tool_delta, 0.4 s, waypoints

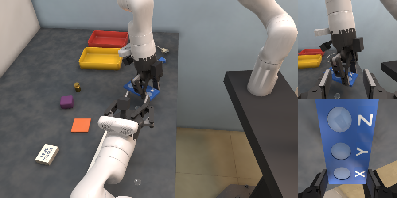R -1 588 635, 13 98 -11, 62 1 78, 59. L -41 502 499, 22 3 97, 97 0 -22, 50. Camera 687, -1 71 71, 100 1 0

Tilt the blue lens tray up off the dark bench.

R463533489493500466491 L486501545500500500478
